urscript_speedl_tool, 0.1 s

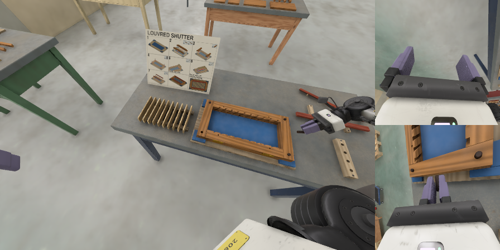R 546 508 273, -73 67 -16, 18 41 89, 11. L -457 299 43, 0 100 0, 84 0 55, 94. Base. Head -33 60. Camera 589, 0 87 50, 100 0 0

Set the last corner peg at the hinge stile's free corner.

speedl(in_tool([0.190, -0.063, 0.175, 0.04, -0.46, 1.09]), a=5) # right
rq_move(236) # right
speedl(in_tool([0.000, 0.000, 0.000, 0.00, 0.00, 0.00]), a=5) # left
rq_move(0) # left
set_base([0.000, 0.000, 0.00])
set_head([0.00, 0.00])
